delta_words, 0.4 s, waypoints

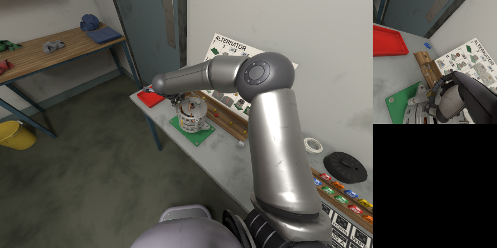R -43 458 451, 0 100 0, 46 0 89, 3, tips 14 26 91, 17 47 92, 5 36 56, -9 34 50. Base. Head -6 54. Camera 613, 0 81 58, 100 0 0

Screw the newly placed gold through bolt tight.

R left 1 up 1 near 1 cw 39 close 3t501507497i501493496m500500498r500501499 B500500500
